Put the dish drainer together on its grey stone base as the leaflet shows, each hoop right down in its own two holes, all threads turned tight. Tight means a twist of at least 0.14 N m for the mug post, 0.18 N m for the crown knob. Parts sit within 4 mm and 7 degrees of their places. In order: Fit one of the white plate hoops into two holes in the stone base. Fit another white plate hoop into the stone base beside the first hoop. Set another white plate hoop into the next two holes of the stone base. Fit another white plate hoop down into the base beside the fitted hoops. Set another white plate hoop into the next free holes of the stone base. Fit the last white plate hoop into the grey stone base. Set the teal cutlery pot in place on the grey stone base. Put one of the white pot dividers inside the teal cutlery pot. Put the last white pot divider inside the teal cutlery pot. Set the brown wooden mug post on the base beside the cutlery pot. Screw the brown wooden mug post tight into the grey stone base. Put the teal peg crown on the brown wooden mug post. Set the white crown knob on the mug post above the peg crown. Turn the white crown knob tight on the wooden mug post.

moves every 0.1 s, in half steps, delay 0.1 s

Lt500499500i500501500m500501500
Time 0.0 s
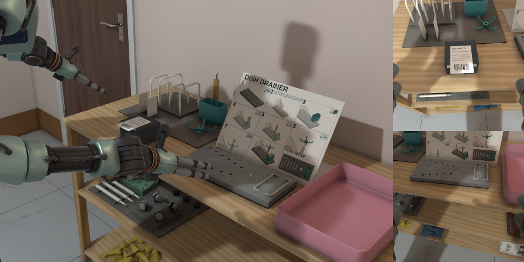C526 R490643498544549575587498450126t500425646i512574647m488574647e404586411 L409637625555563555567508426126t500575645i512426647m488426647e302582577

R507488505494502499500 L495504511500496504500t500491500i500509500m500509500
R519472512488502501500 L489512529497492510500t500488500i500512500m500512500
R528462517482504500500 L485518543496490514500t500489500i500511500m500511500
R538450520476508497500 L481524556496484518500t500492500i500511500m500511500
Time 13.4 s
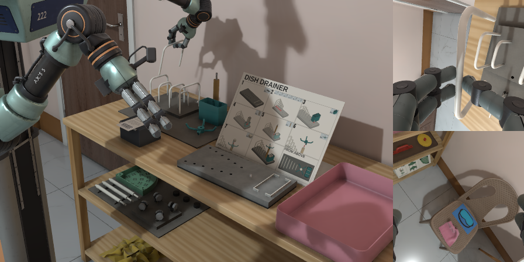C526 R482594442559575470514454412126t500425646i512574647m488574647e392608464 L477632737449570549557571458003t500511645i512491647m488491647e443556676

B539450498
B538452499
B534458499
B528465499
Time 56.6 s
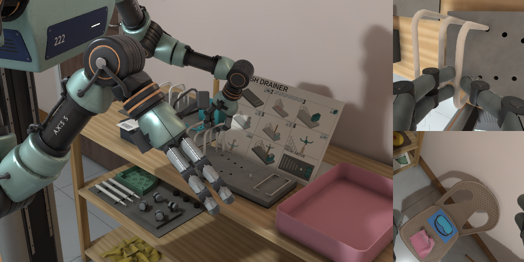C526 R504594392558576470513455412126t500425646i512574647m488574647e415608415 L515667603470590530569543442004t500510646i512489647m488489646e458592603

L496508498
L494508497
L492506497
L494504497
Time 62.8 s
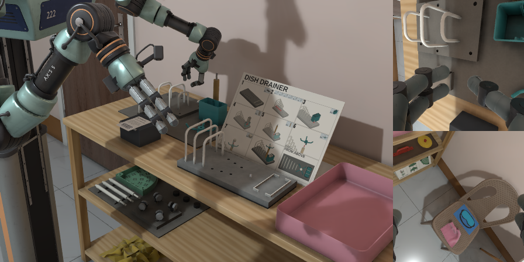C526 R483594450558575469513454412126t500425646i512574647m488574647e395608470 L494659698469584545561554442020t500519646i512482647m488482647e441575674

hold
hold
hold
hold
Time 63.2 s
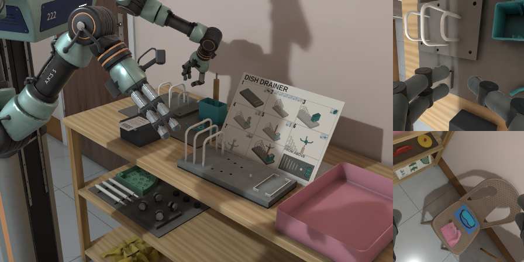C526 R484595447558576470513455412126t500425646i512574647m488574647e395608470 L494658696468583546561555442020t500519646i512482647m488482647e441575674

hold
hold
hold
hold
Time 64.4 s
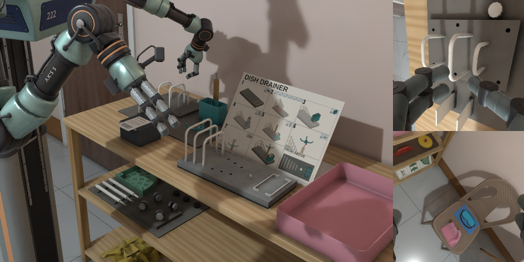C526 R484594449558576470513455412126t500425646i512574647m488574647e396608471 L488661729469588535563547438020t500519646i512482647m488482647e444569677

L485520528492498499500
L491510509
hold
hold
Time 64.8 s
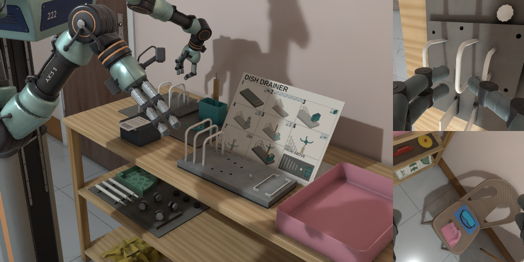C526 R484594449558576470513455412126t500425646i512574647m488574647e396608471 L486665734469590530564543437020t500519646i512482647m488482647e451573672

hold
hold
L498496500
R498506500e502508502 Le495502506
R496516500e502518502 Le488502515
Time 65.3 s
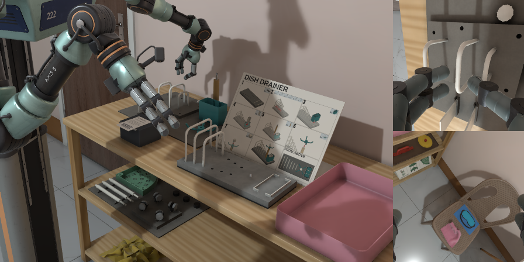C526 R484594449558576470513455412126t500425646i512574647m488574647e396608471 L486665734469590531564543437020t500519646i512482647m488482647e450574672

R496522500e502524502 Le484504518
R496520498e502522500 Le488502517
R496514498e502516500 L498498498
L498496498
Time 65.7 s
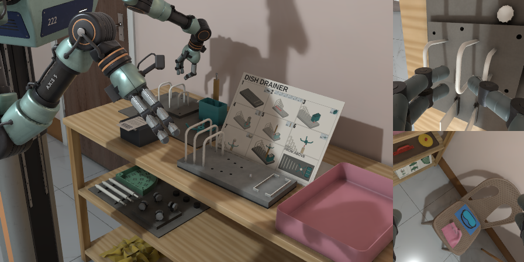C526 R484598449558576470513455412126t500425646i512574647m488574647e396612471 L486665734469590531564544437020t500519646i512482647m488482647e448574675

hold
hold
hold
L481516494
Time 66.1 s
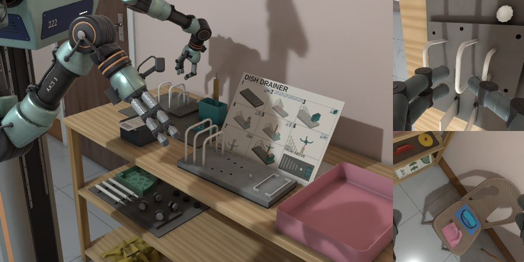C526 R484599449558576470513455412126t500425646i512574647m488574647e396613471 L486665734469590531564544437020t500519646i512482647m488482647e447574676

L465532490
L461540491
L470538499
L477536503
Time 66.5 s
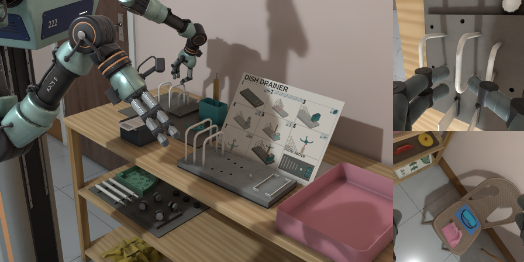C526 R484599449558576470513455412126t500425646i512574647m488574647e396613471 L481671733469590531564544437020t500519646i512482647m488482647e444576676

L483534506
L489520505500500500500
hold
L496496500500500500500
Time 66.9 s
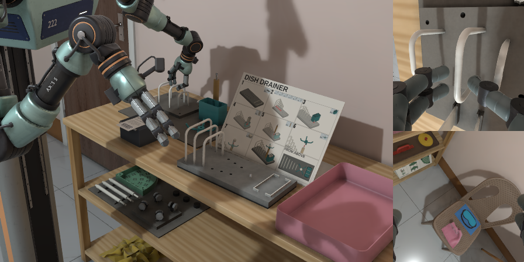C526 R484599449558576470513455412126t500425646i512574647m488574647e396613471 L478678734469590530564543437020t500519646i512482647m488482647e447581671

L496496500t500495500i500505500m500505500
Lt500494500i500506500
Lt500494500i500506500m500506500
Lt500494500i500506500m500506500
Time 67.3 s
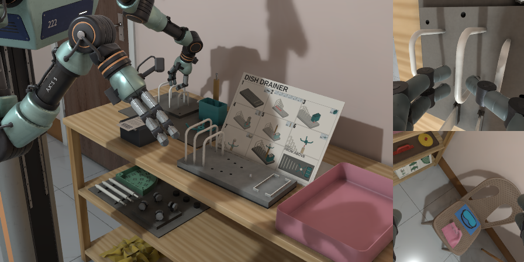C526 R484599449558576470513455412126t500425646i512574647m488574647e396613471 L478678734469590530564543437014t500516646i512485647m488485647e447581671

Lt500494500i500506500m500506500
Lt500494500i500506500m500506500
Lt500497499i500503499m500502499
Lt500494497i500505497m500505497
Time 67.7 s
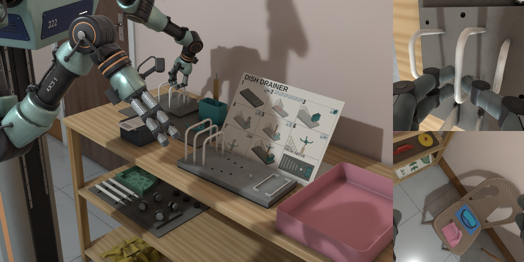C526 R484599449558576470513455412126t500425646i512574647m488574647e396613471 L478678734469590530564543437005t500511647i512489648m488489648e447581671

Lt500491495i500507496m500507496
hold
Li500507497
hold
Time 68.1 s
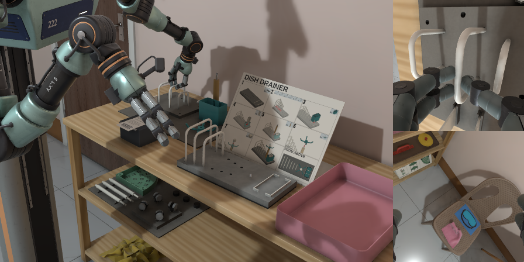C526 R484599449558576470513455412126t500425646i512574647m488574647e396613471 L478678734469590530564543437003t500510646i512490647m488490647e447581671

hold
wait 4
L498470500
L496444498
L491436487498494502500
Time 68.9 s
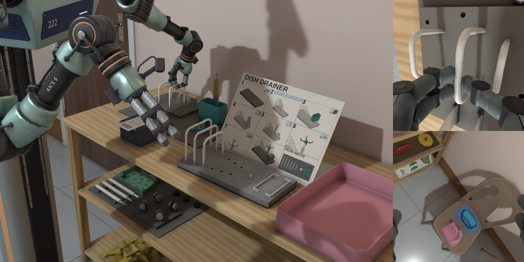C526 R484599449558576470513455412126t500425646i512574647m488574647e396613471 L478676734469590530564543437003t500510646i512490647m488490647e445580673

L485446472494488503500
L477460451487480507500
L470476432485472512500
L465480419484468516500
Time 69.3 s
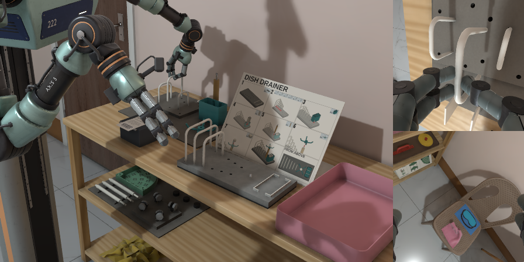C526 R484599449558576470513455412126t500425646i512574647m488574647e396613471 L475665729464590524568543440003t500510646i512490647m488490647e441565682

L469478416484470518500
L488468414485478522500
L512460415489486523500
L548456433496498516500
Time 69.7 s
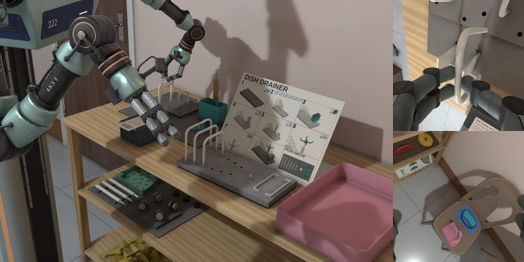C526 R484599449558576470513455412126t500425646i512574647m488574647e396613471 L470661711449586506573547450003t500510646i512490647m488490647e442561683

L578456453501510506500
L592452466504518498500
L590448472505520493500
L579440463503520490500
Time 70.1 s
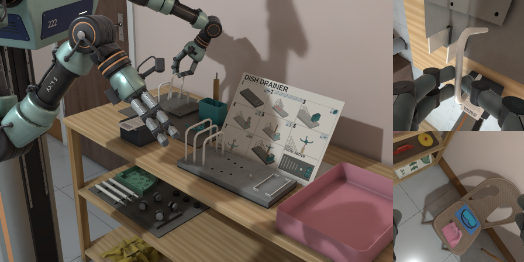C526 R484599449558576470513455412126t500425646i512574647m488574647e396613471 L485651700444583509567551446003t500510646i512490647m488490647e447569679

L560434452497520492500
L530442447492516497500
L508456451492512501500
L497474470494506501500
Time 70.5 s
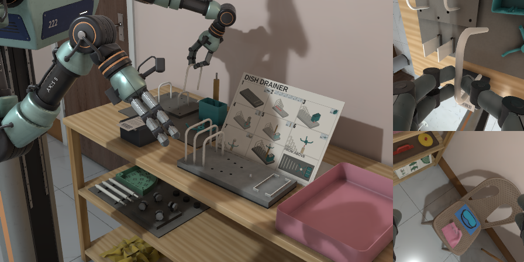C526 R484599449558576470513455412126t500425646i512574647m488574647e396613471 L498639691450586515561547437003t500510646i512490647m488490647e451566678

L495490489
hold
hold
hold
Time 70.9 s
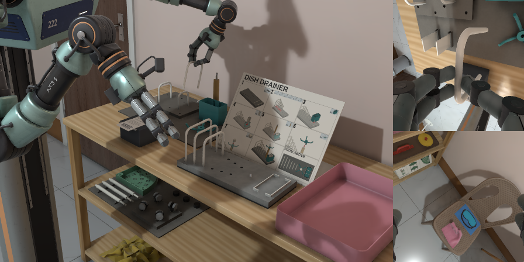C526 R484599449558576470513455412126t500425646i512574647m488574647e396613471 L498636687450586514559546434003t500510646i512490647m488490647e451563679

B505494498
B513484495
B521473491
B528464488
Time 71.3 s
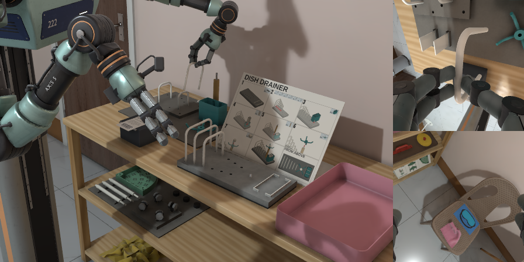C526 R484598447558575469512454412126t500425646i512574647m488574647e396613467 L500637685450586514559545433003t500510646i512490647m488490647e453563675

B534456486
B537452484
B537451484
B536454485
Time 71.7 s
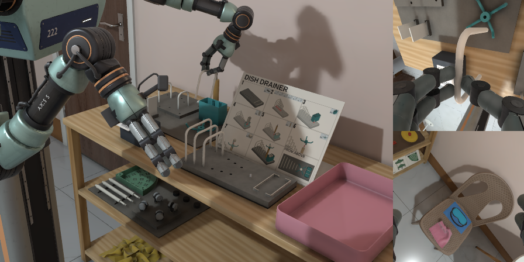C526 R487600419557576467509455411126t500425646i512574647m488574647e399613445 L512636657451586516556546431003t500510646i512490647m488490647e465563652

B531461487
B525468489
B516479493
B508489496
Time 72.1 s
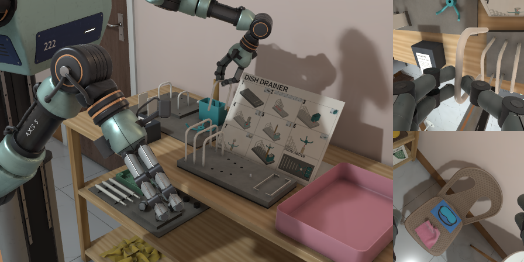C526 R488600394555576465506455411126t500425646i512574647m488574647e402613425 L523636631451585519553546429003t500510646i512490647m488490647e475563628

hold
hold
hold
hold
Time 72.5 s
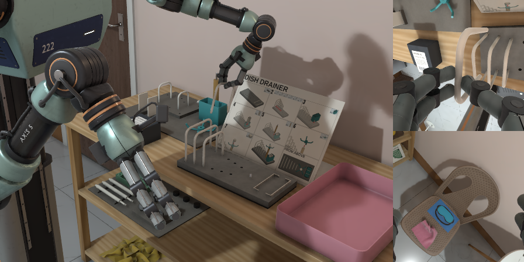C526 R487599391555575465505455411126t500425646i512574647m488574647e402613422 L524636627452586519553546428003t500510646i512490647m488490647e477562624

hold
hold
hold
hold
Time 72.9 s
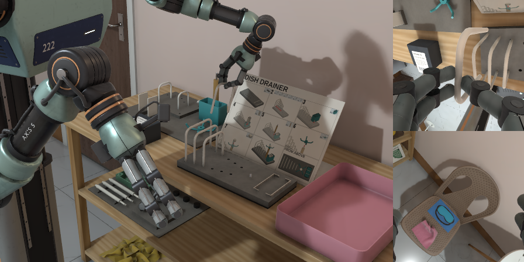C526 R488600391555576465505455411126t500425646i512574647m488574647e402613422 L525636627452586519553546428003t500510646i512490647m488490647e477563624

R496496504
L496498500
L506512485501500494500
L516528464503500488500
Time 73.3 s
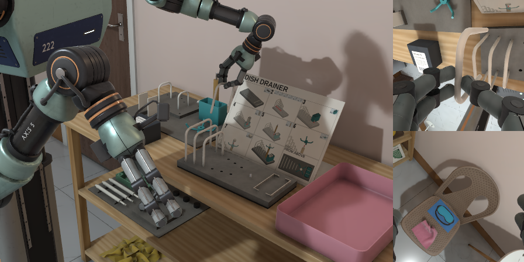C526 R488599392555575465505455411126t500425646i512574647m488574647e402613422 L524636628452586519553545428003t500510646i512490647m488490647e477563624

L515536441502496482500
L509538424499494476500
L489546424499492478500
L468554430500492486500
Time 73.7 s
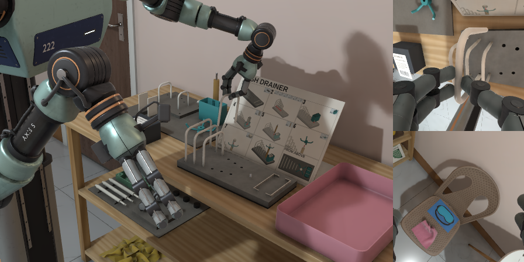C526 R488599391555576465505455411126t500425646i512574647m488574647e402613422 L528644616462591518560539430003t500510646i512490647m488490647e475570622

L461564439507492493500
L464572446517492496500
L475566451520494498500
L485550456518496500500
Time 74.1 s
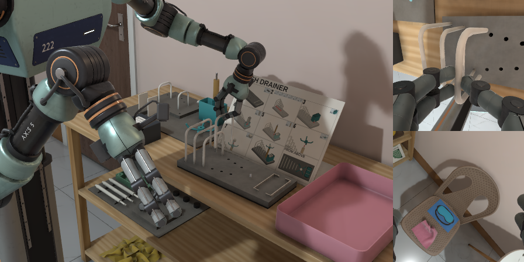C526 R488599392555576465505455411126t500425646i512574647m488574647e402613422 L522658603468592521567538436003t500510646i512490647m488490647e468583617

L493526471512498499500
hold
L496498500
hold
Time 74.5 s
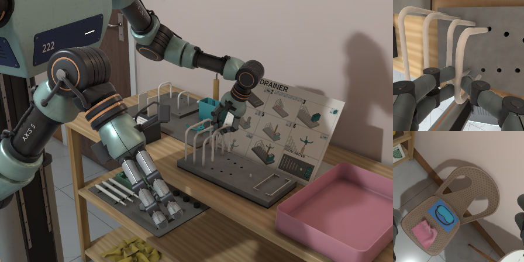C526 R488599391555576465505455411126t500425646i512574647m488574647e402613422 L520665597467590529568544441003t500510646i512490647m488490647e466595606

hold
hold
L500498498
L500498498
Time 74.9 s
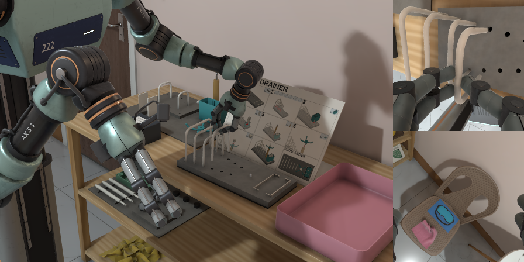C526 R488599392555576465505455411126t500425646i512574647m488574647e402613422 L520665597467590529568544441003t500510646i512490647m488490647e466595607

hold
hold
L500518504
L501536506
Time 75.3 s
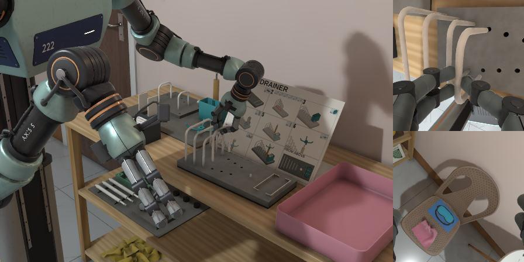C526 R488599391555576465505455411126t500425646i512574647m488574647e402613422 L520665597467590529568544441003t500510646i512490647m488490647e466595606

L500532502502500500500
L500516500
L496510498
L492506499
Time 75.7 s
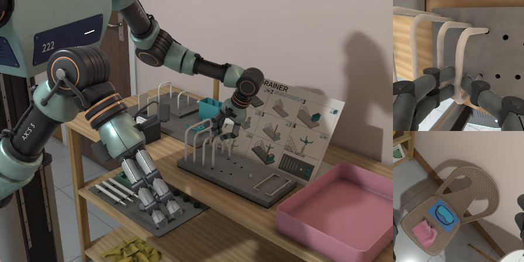C526 R488599391555576465505455411126t500425646i512574647m488574647e402613422 L521672598467590530568544441003t500510646i512490647m488490647e466599602

L492504499
L494504497
L496504498
L498504500
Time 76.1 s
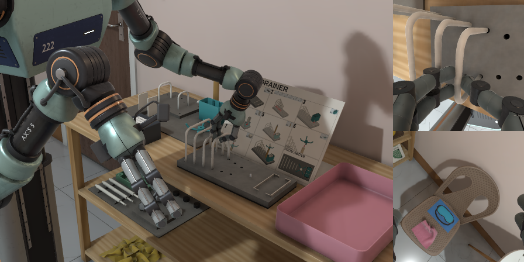C526 R488599392555576465505455411126t500425646i512574647m488574647e402613422 L520673598467590530568544441003t500510646i512490647m488490647e465599602

hold
hold
hold
L498504500
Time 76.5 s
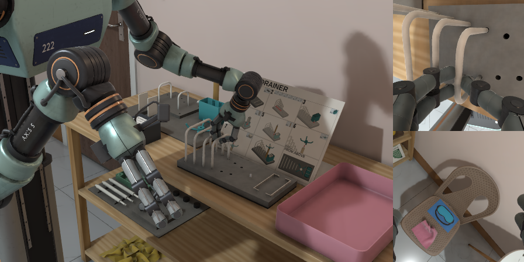C526 R488599391555576465505455411126t500425646i512574647m488574647e402613422 L520674598467590530568544441003t500510646i512490647m488490647e465600601

L500512500
L500516500
L498514500
L498508500
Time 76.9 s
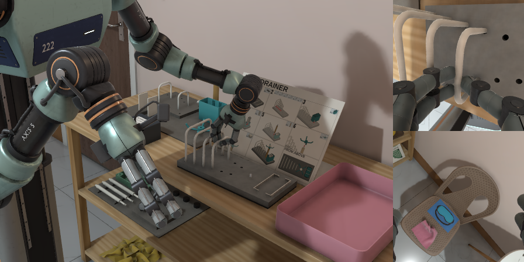C526 R488599391555576465505455411126t500425646i512574647m488574647e402613422 L520677598467590530568544441003t500510646i512490647m488490647e466601599

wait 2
Lt500493497i500505498m500505498
Lt500498499i500502499m500502499
Lt500501500i500499500m500499500
Lt500502500i500498500m500498500
Lt500503500i500497500m500497500
Lt500504500i500496500m500496500
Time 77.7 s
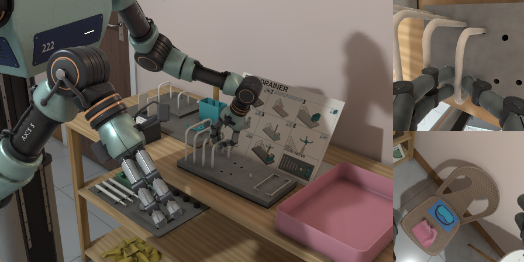C526 R488599391555576465505455411126t500425646i512574647m488574647e402613422 L520678598467590530568544441007t500512646i512488647m488488647e466601599

Lt500507500i500494500m500494500
hold
Lm500497500
hold
